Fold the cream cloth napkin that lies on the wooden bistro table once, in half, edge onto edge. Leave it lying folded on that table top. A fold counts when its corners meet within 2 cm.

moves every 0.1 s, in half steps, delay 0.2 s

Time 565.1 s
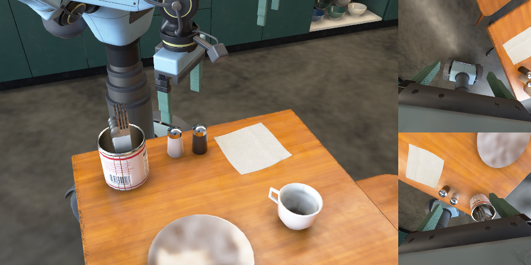C540 R492613407500600501456501410110e418548416 L549608507500600499455499411110e545565581

hold
R500496500 L500496500
R500484500e500484500 L500484500e500484500
R500468500e500468500 L500468500e500468500
R500456500e500456500 L500456500e500456500
R500448500e500454502 L500448500e498454500
R500452500e500456502 L500452500e498456500
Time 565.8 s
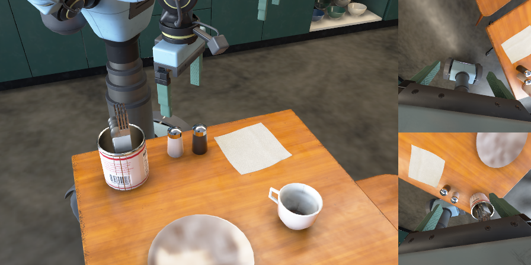C540 R492608407500600501456501410110e418545416 L549604507500600499455499410110e545561581

R500458500e500460500 L500458500e500460500
R500460500e500460500 L500460500e500460500
R500460500e500460500 L500460500e500460500
R500462500e500460500 L500462500e500460500
R500460500e500460500 L500460500e500460500
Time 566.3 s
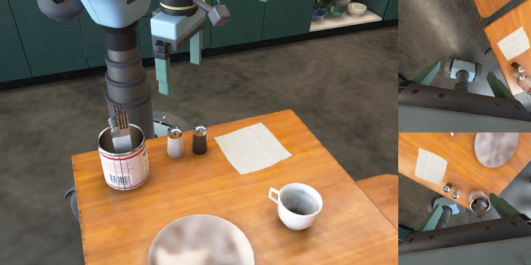C540 R492596407500600501456501410110e418533416 L549591507500600499455499410110e545550581

R500462500e500460500 L500462500e500460500
R500466500e500462498 L500466500e502464500
R500478500e500470496 L500478500e502472500
hold
hold
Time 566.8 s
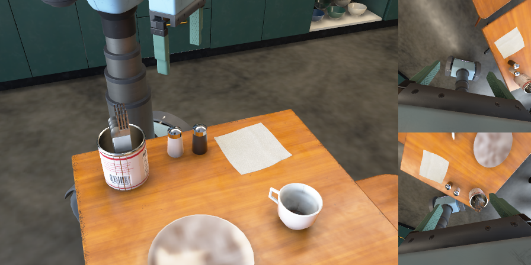C540 R492586407500600501456501410110e418522416 L549581507500600499455499411110e545539581

hold
hold
hold
hold
R498498498
R493498491500502498500
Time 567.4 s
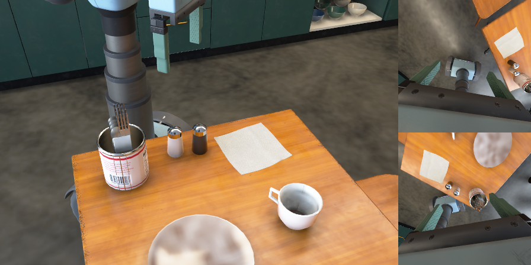C540 R492586407500600501456501410110e418521416 L549581507500600499455499410110e545538581

R488496483498504496500e482498500
R480494476498504496500e476496502
R475492470499504494500e468500501
R471492463499506492500e460504500
R465494461499506492500e454506500
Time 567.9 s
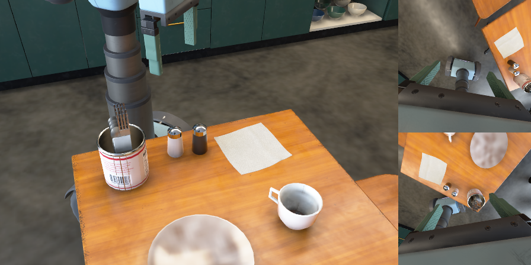C540 R488585403503600500454501411110e415521416 L549581507500600499455499411110e545537581

R460496458499506490500e450510499
R458500458499506488500e446514501
R456506458499506488500e442520501
R455510462501504488500e444526499
R457518466501504486500e444534499
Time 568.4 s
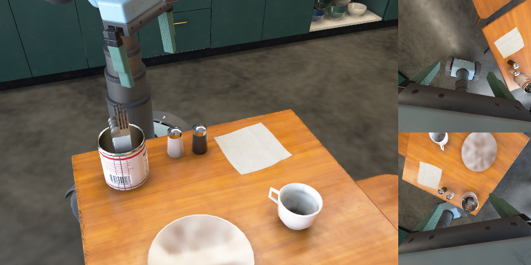C540 R478584392513599499449506414110e402523416 L549581507500600499455499410110e545538581

R463524470503502484500e446540499
R468530477506500482500e450544499
R477536484506498482500e456550498
R489542493505496484500e464556495
R502544500505492484500e472560493
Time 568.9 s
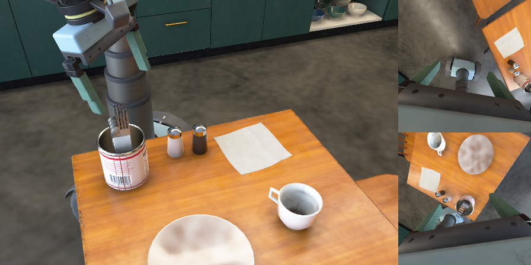C540 R469590384528596502449516415110e387533416 L549581507500600499455499410110e545537581

R513546507506488482500e485562491
R525546516504486482500e491562491
R536544523504484482500e499562490
R546538528504480482500e511556487
R553532533501478484500e519548486
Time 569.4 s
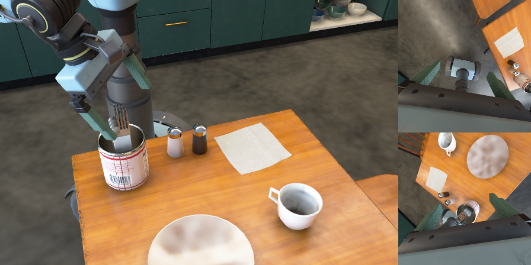C540 R472602386542590510462528412110e381549414 L549581507500600499455499410110e545538581

R559528540499478484500
R562520542497478486500
R562516544497478488500e535534487 Le500502500
R562510544495478488500e537526487
R564502546493476485500e539516486
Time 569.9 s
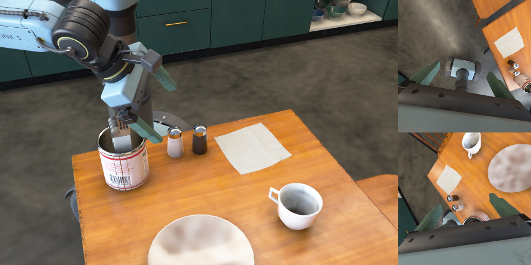C540 R487609396552583520485532406110e387563410 L549581507500600499455499410110e545538581

R556502545495476489500e535512489
R547498536495480491500e533508491
R539498534495484491500e531506493
R533496529493486493500e525502494
R528494525495488493500e520502496
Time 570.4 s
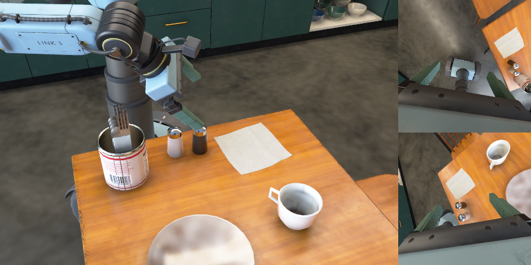C540 R502610408555579527507527404110e397567407 L549581507500600499455499410110e545538581

R522494518496490496500e520500496
R515498513496492498500e514498497
R509498509
hold
hold
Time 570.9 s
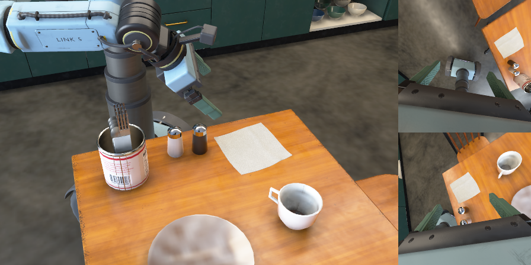C540 R508609413556578528518522404110e402568406 L549581507500600499455499410110e545538581

hold
R520510502495496506460
R540522504491492511460
R562540508486488519460
R572554509484486525460
R574566509482486526460
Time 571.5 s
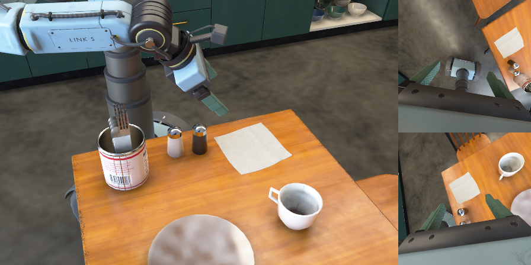C540 R512611414552581527520520404086e409569405 L549581507500600499455499410110e545538581

R568572506480486526471e619514521
R560578505480486526500e614510529
R556582503480484526500
R548588502480484526500
R542590502480486526500
